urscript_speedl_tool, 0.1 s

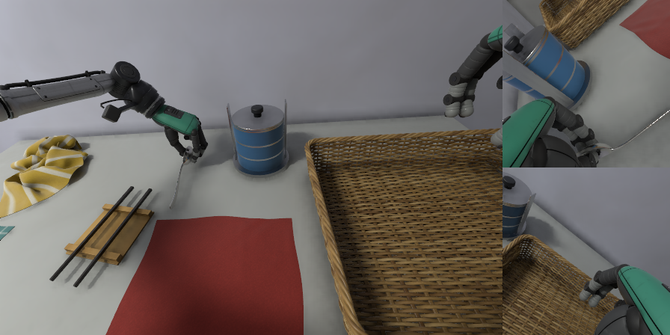R 256 147 234, 0 100 0, 4 0 100, 51, tips 15 14 124, 24 80 125, 6 80 126, -10 40 66, -22 39 60. L -185 334 457, -1 100 0, -100 -1 5, 0, tips 16 -41 123, 23 -53 125, 6 -54 124, -10 -43 56, -22 -42 51. Base. Head 20 26. Camera 368, -6 64 76, 100 9 0

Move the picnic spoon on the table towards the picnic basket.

speedl(in_tool([0.000, 0.000, 0.000, 0.00, 0.00, 0.00]), a=5) # right
rq_move(119) # right
set_thumb([0.000, 0.000, 0.000]) # right
set_index([0.000, 0.000, 0.000]) # right
set_middle([0.000, 0.000, 0.000]) # right
set_ring([0.000, 0.000, 0.000]) # right
set_little([0.000, 0.000, 0.000]) # right
speedl(in_tool([0.000, 0.000, -0.005, 0.00, 0.00, 0.00]), a=5) # left
rq_move(255) # left
set_thumb([0.002, -0.012, -0.005]) # left
set_index([0.000, 0.000, 0.000]) # left
set_middle([0.000, 0.000, 0.000]) # left
set_ring([0.000, 0.000, 0.000]) # left
set_little([0.000, 0.000, 0.000]) # left
set_base([0.000, 0.000, 0.00])
set_head([0.00, 0.00])
